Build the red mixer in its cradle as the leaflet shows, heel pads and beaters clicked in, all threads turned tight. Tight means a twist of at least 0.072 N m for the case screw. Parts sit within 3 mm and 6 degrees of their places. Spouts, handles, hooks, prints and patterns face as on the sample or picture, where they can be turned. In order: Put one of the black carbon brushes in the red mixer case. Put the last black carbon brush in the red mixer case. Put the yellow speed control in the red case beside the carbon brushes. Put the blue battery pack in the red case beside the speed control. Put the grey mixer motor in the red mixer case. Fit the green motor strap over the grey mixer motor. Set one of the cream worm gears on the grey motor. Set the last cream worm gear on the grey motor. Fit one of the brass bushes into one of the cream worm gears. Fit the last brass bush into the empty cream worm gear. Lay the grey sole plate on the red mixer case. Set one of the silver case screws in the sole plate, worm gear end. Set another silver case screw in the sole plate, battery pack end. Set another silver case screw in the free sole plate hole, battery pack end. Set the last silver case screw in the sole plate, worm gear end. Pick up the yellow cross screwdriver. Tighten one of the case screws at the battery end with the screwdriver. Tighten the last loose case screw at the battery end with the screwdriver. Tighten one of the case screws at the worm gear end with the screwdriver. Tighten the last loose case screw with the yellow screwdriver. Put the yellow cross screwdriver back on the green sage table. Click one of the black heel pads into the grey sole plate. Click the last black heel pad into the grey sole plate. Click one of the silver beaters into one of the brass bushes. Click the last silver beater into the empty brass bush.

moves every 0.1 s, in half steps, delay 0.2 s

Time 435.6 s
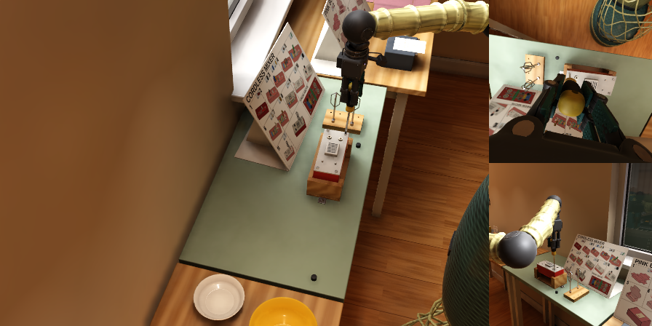C548 R566777569501600499448500415031e676744608

R495508497502606499500
R493508498502608499500
R494508500500608500500
R494508500500608500500e500502500
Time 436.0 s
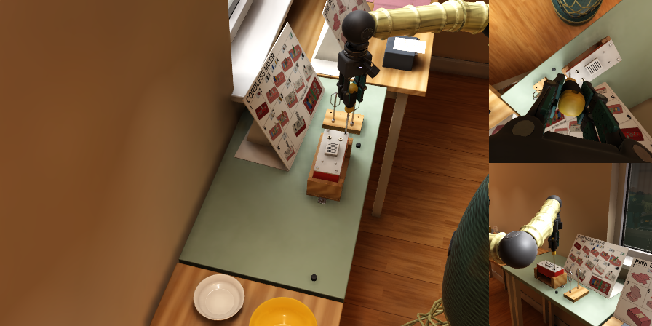C548 R565777569500600499403500475031e676744608

R496508501503606501500e504504501
R496508501503606501500e502502499
R497508503503608501500e502500499
R495508504502608499500e500496500
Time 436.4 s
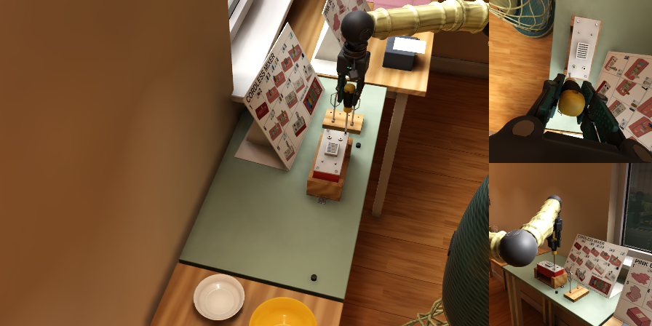C548 R564777569499600499414500551031e675744608

R497508505502606499500e502496499
R497508505502606499500e502498499
R499508504503608501500e502502499
R501508504502608499500
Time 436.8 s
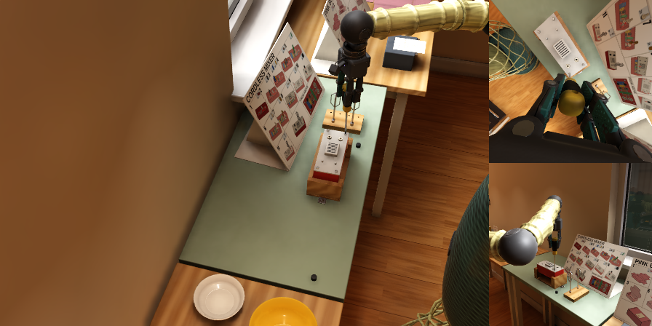C548 R564777569499600500484500599031e675743608

R501508504502608499500
R501508504502606499500
R503508503502606499500e502502499
R503508501502608499500e500504500
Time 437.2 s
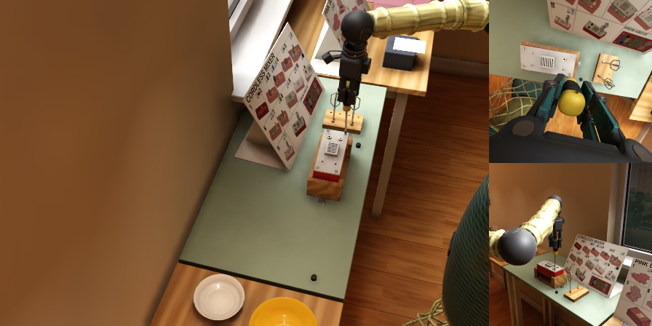C548 R564777570499600501558500581031e676742607

R504508501502608499500e502500499
R504508501501606497500e502496499
R504508499501606497500e500500500
R504508499501608497500e504500501
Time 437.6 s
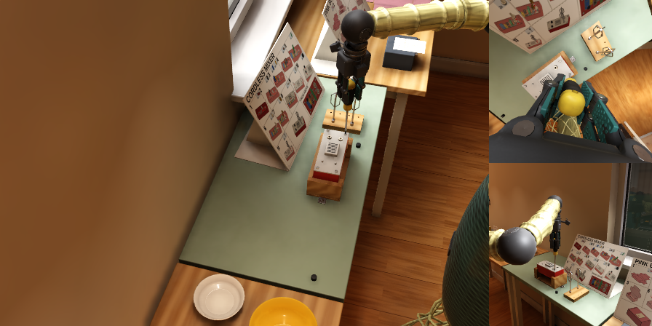C548 R565777571500600501596500526031e676742607

R503508497502588499500e502498499
R501508497500546500500e502500499
R500508500500514500500e504504501
R500508500
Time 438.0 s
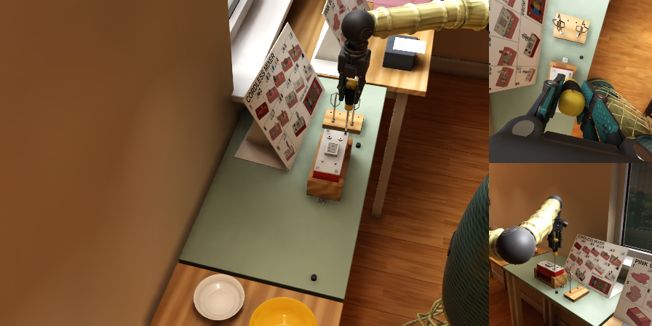C548 R566777571501600501590500456031e677741607

R500508500500502500500
R499504498500504500500
R499498498500506500500
R500492500500488500500
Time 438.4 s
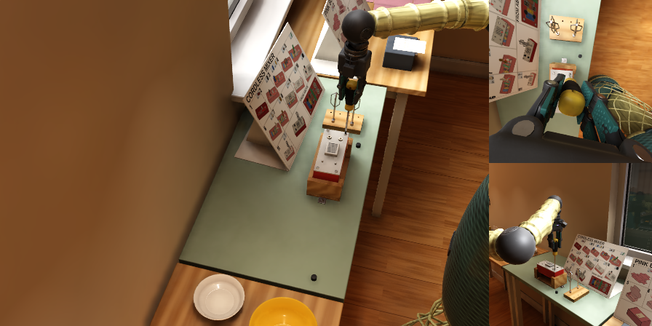C548 R566777571501600501587500451031e677741607

R498492501500444500500
R496494499500410500500
R495498497500398500500e494508502
R495500497500394500500
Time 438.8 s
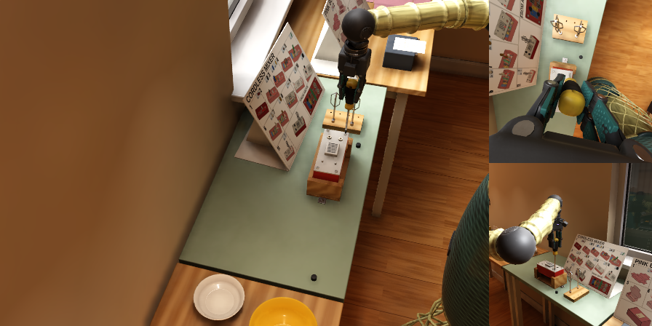C548 R565776571501600501597500475031e676740607

R496500499498394501500
R495498497498396501500
R496498495500396500500
R496498495501396502500e494506500
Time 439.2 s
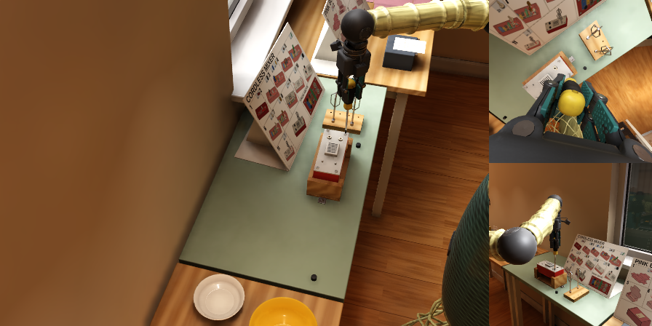C548 R564776571500600501591499541031e676741607

R496504495498414501500
R499514496498446501500
R499514498500500500500
R503508501502560499500
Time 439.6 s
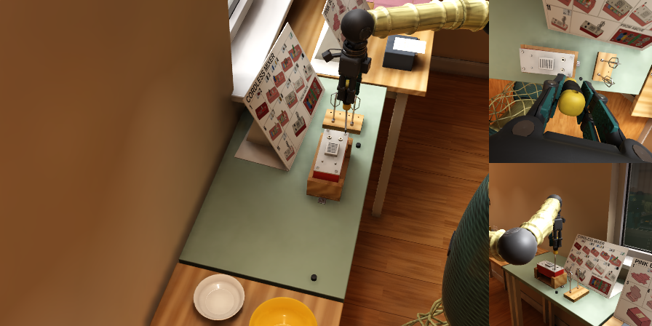C548 R564776570499600501541499591031e675742608

R503508503502596499500
R503508503501606497500e503504501
R505508503501606497500e498506501
R504508501501606497500
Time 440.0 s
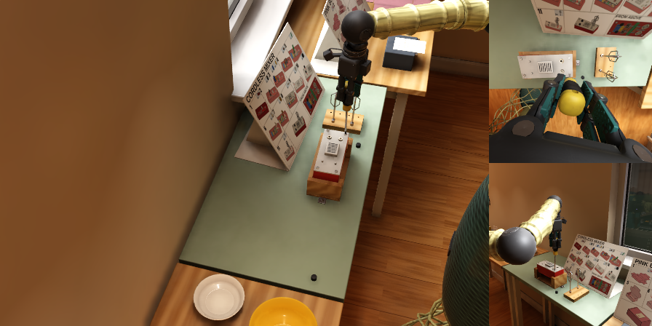C548 R564777570499600501566500575031e676742607

R506508500501608497500
R506508498501608497500
R506508498499606498500e502502499
R504508499499586498500e500504500
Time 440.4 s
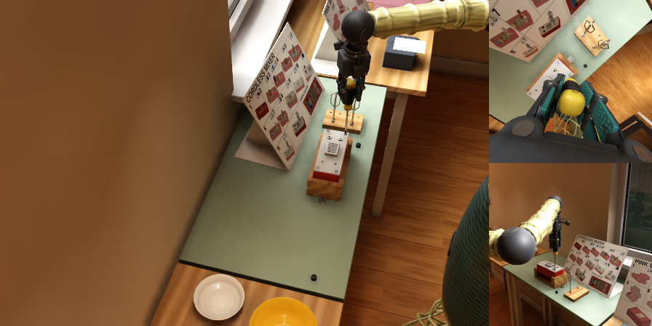C548 R565777571500600502600500497031e677741607

R502508499499548498500
hold
R499508498
hold
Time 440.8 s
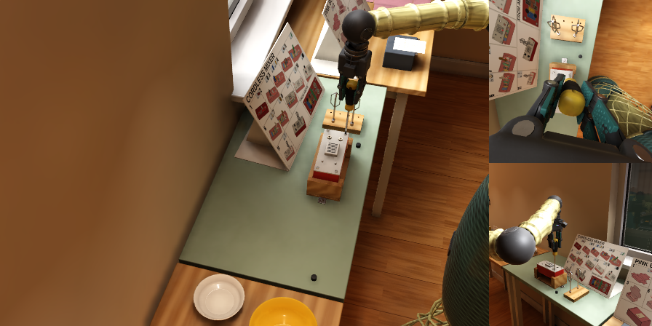C548 R566777571501600501587500451031e677741607

R500508500500512500500
R502508499500534500500
R502508499500540500500
R501508497500524500500
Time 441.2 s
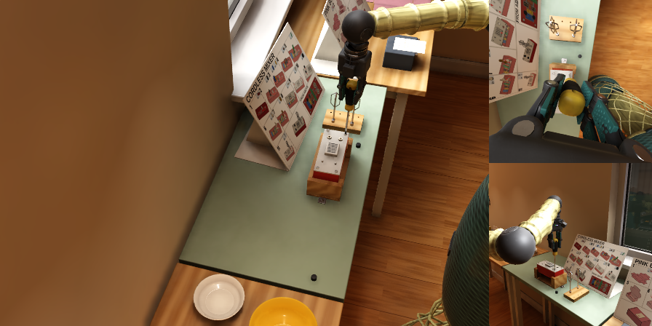C548 R566777571501600501584500446031e677741607

hold
R498500501500496500500
hold
hold
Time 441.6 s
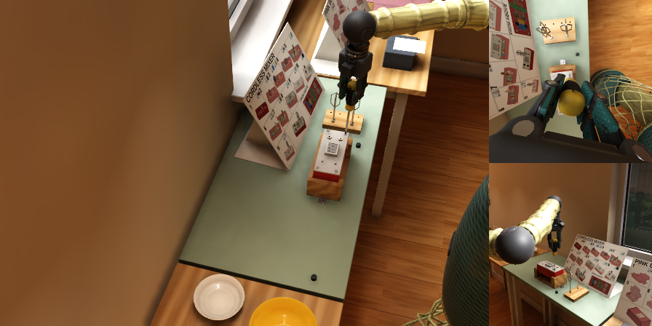C548 R566777570501600501576500435031e677741607

hold
hold
hold
R500498500
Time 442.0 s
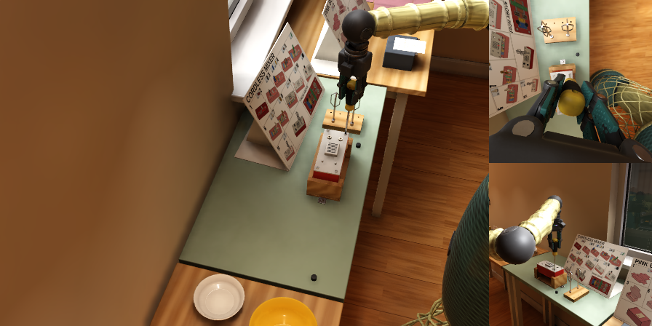C548 R566777571501600501577500437031e677741607

R499492498
R499486498
R499482498
R499482498500494500500
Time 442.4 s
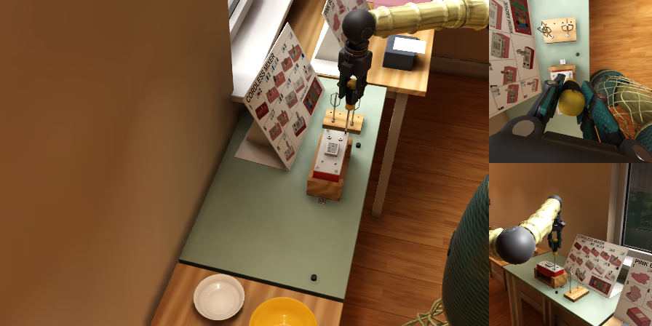C548 R566776571501600501577500437031e677740607

R496486499500458500500
R494490502500418500500
R492492501500400500500e490504501
R490494501500398500500
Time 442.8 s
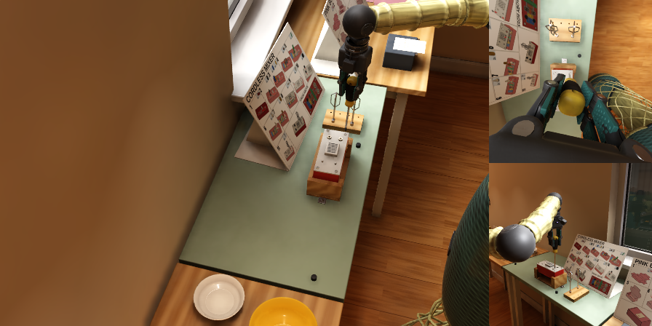C548 R565773571501600501593500463031e676739607

R487498500500398500500
R487496500500398500500
R487496498500398500500e491506503
R487496498501398502500
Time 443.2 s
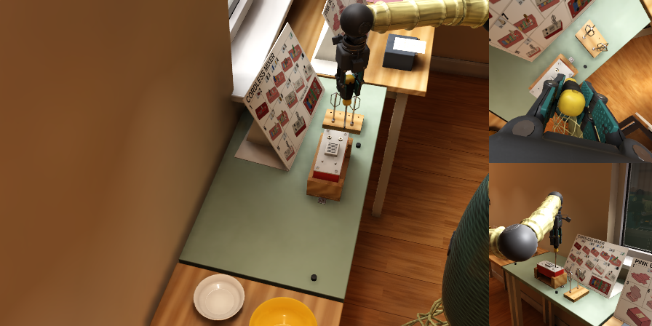C548 R563772571500600502596500528031e675739607

R485498499501398502500
R487498498500398500500
R488498496500398500500e490502501
R488498496500398500500e492506503
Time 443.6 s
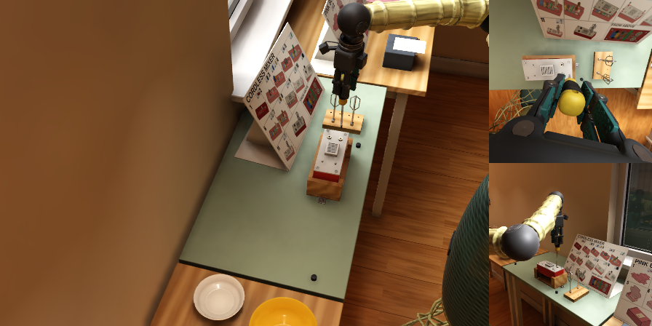C548 R560772571498600502550499587031e673740608

R489498497500398500500e492506503
R489498499501398502500e492504501
R491500499501398502500e492504501
R493498498500396500500e494504502
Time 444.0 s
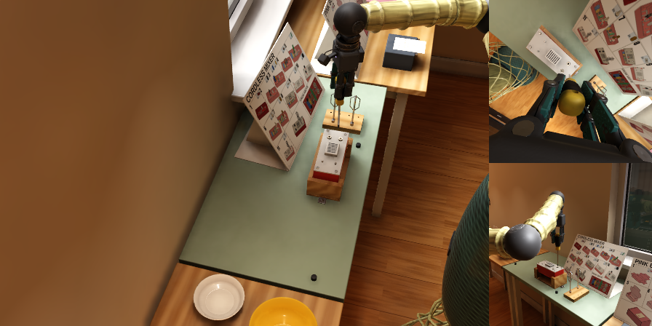C548 R558771571498600501476499597031e670740608

R493498498500396500500
R491502499498398501500
R492500501498398501500e490506501
R494500500500398500500e488510502
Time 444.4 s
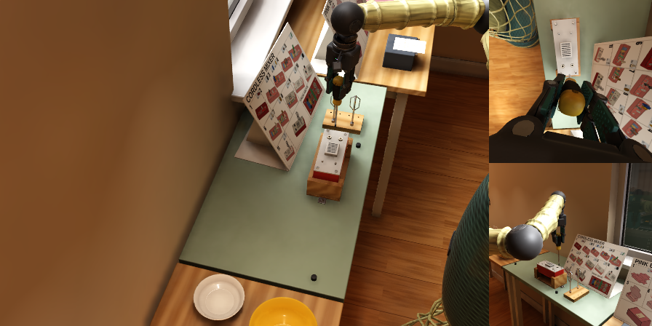C548 R556772571498600499415499553031e668741608

R496502499500398500500
R496502499500398500500
R496500501498396501500
R497500503498396501500e494508502
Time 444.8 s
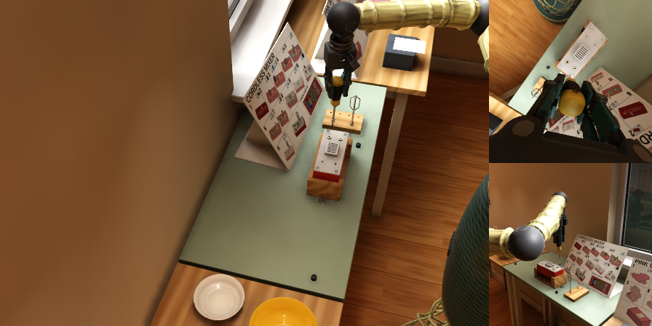C548 R555772572500600498402499481031e666742608

R499502503501398502500
R499506503500398500500
R499502503500424500500
R498500501500466500500
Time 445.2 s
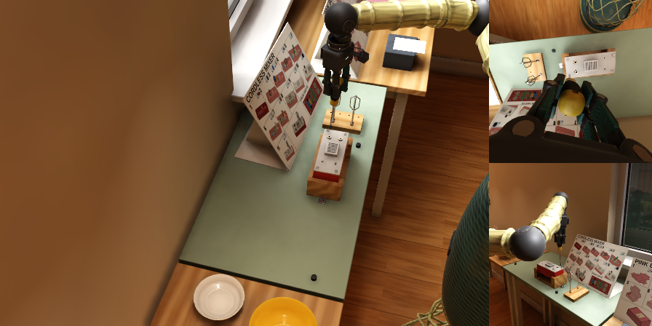C548 R554773572501600498443499418031e665743608

R500498500500492500500
hold
hold
R497500499
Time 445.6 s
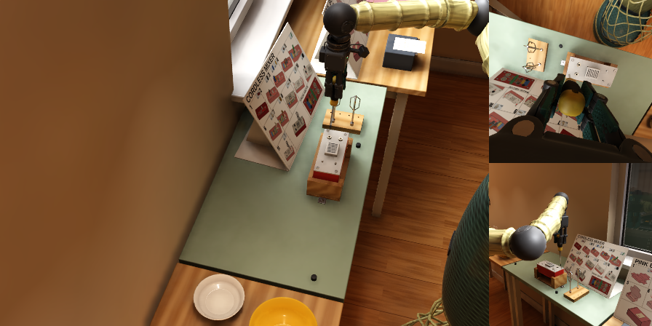C548 R554773573502600499465500406031e664742608

R494502500499500496500
R490504501498500494500
R489504499e485504501
R489504499e490508501
R490502501
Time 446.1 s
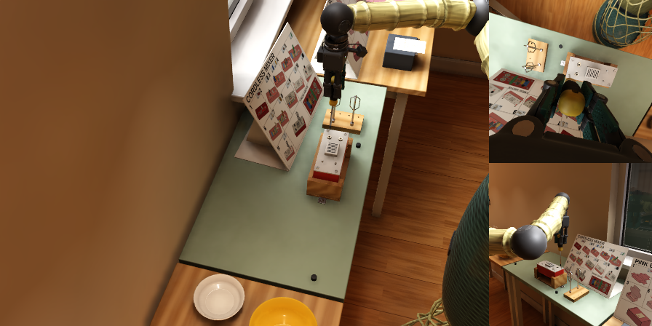C548 R553774573505600498465499406031e662742608

R492502503
R497504499
R501506497
R502506499
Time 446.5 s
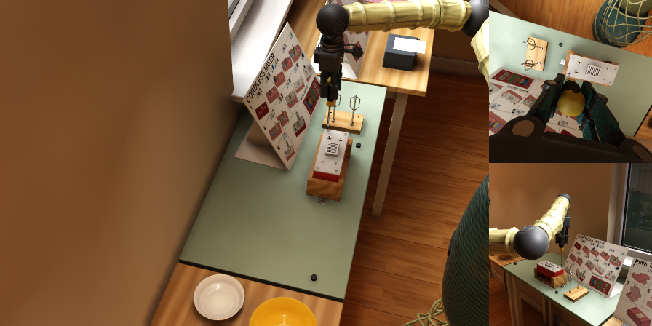C548 R551775574505600498465499406031e660743608

R499498498
hold
hold
hold
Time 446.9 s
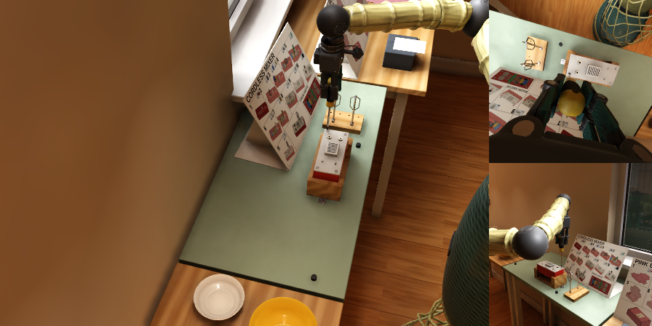C548 R551775574504600498465499406031e661743608

hold
hold
R500498500
R500494500
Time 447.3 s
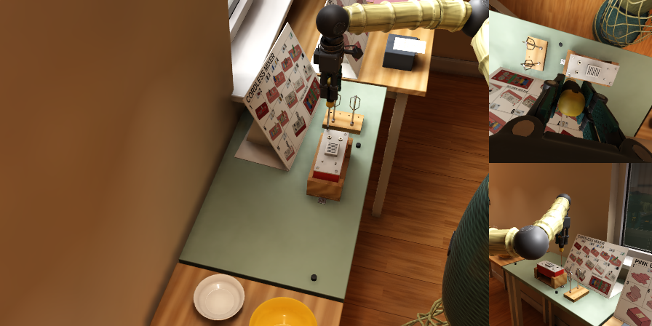C548 R551775573505600498465500406031e660743608

R500492500
R501496497
R503502497
R503504497
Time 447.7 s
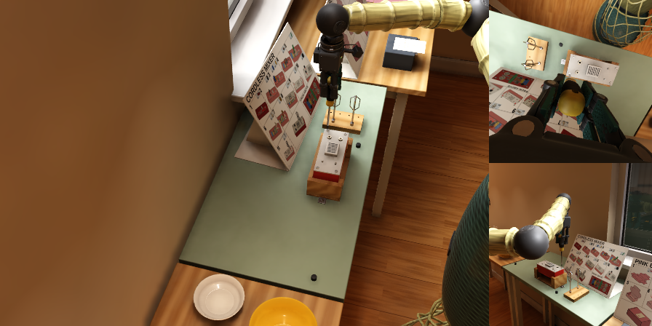C548 R551774574504600498465499406031e660743608

R501504497
R499504498
R499506498
R499506498
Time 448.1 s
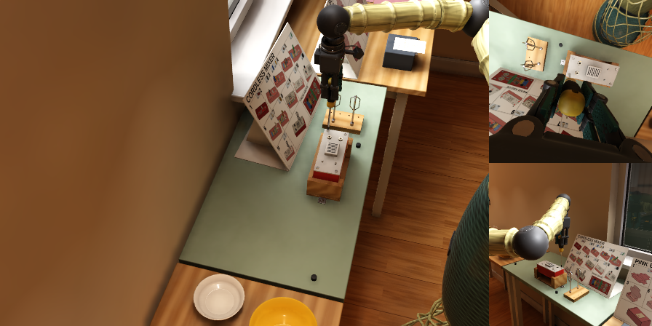C548 R552775574505600498465500406031e661743608

R499506498
R499498498
hold
hold
hold
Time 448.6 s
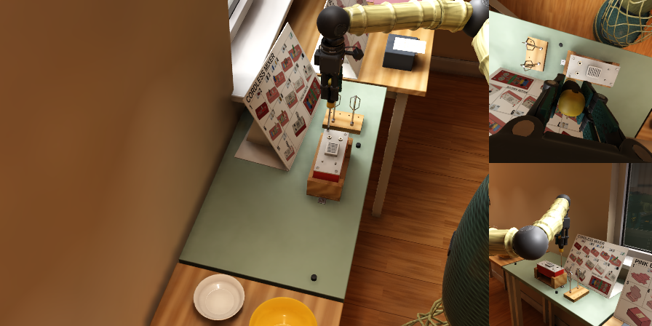C548 R552776573505600498465500406031e661743608

hold
hold
R499502498498542501500
R499504498500586500500
R499504498500604500500e513500500
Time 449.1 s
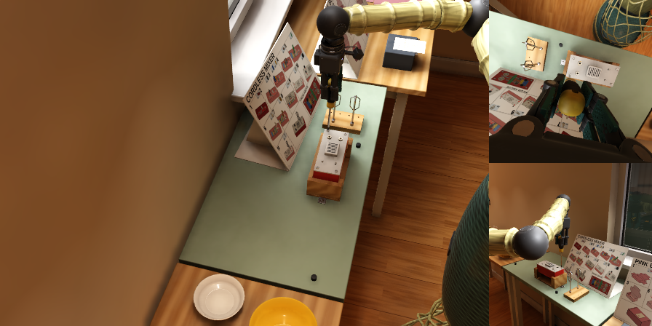C548 R552776573505600498465500406031e661743608

R497504499500606500500
R497504499498606501500e513504500
R499504498500606500500
R499504498500604500500
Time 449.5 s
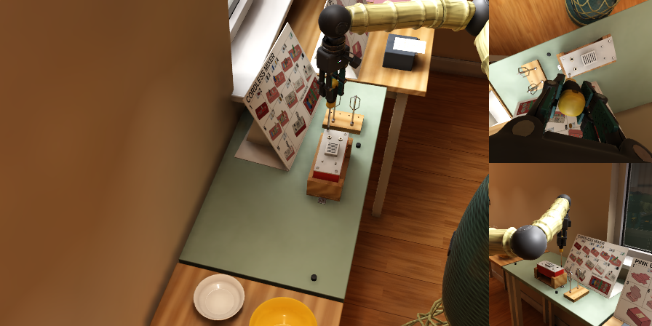C548 R552776574502600496413500450031e663742608

R499504498500604500500e513504500
R499504498501602502500
R499504498501600502500
R499504498501600502500
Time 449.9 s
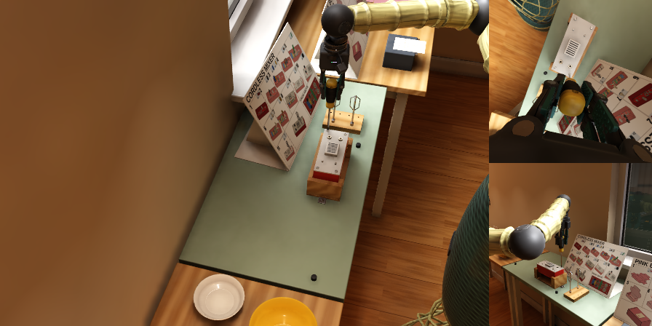C548 R551776574498600495403500525031e665742608

R499504498500602500500e506502500
R499504498500602500500
R499504498500600500500
R499504498500600500500
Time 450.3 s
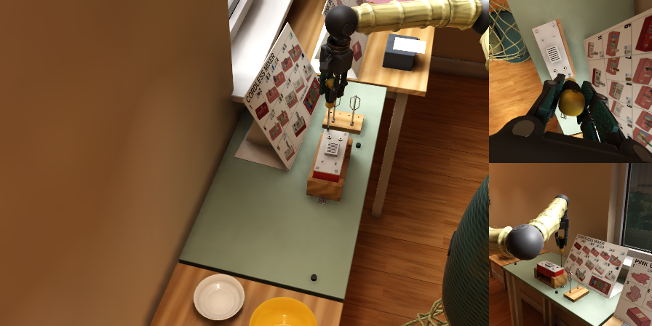C548 R552776573495600498446499584031e667741608

R499504498500600500500e496498499
R499504498500602500500
R499504498500602500500
R499504498500600500500e489498499
